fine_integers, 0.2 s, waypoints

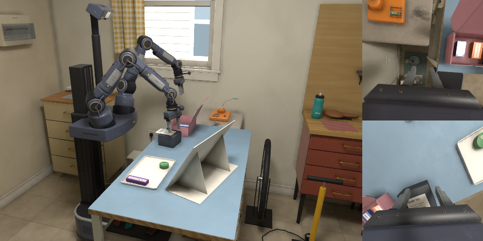R 513 -72 127, 12 -2 -99, -44 -90 -3, 66. L 400 479 211, 21 0 -98, 0 -100 0, 34. Base. Camera 1003 -1628 776, -26 90 -34, 96 28 1
51307,-7222,12671,-30493,7029,-1884,6603,39994,47874,21094,31226,-58,3249,3402,0,0,0

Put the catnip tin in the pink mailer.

51914,-13941,12731,-30246,8365,-1311,6603,40002,47870,21097,31241,-60,3254,3402,8,6,-1
